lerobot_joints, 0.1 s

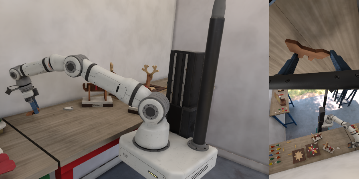R joints 63 64 43 -13 86 -43, 330 -640 56, -29 10 -95, -31 -95 0, 79. Torso joints 434. Base. Camera 674 514 490, -67 -70 -26, -73 68 5
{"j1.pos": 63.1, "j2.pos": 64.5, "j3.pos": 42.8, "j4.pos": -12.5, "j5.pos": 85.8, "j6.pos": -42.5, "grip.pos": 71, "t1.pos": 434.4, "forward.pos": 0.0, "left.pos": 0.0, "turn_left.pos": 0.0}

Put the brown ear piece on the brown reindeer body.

{"j1.pos": 63.1, "j2.pos": 64.4, "j3.pos": 42.5, "j4.pos": -12.5, "j5.pos": 86.2, "j6.pos": -42.6, "grip.pos": 63, "t1.pos": 434.4, "forward.pos": -0.1, "left.pos": 0.0, "turn_left.pos": 0.0}
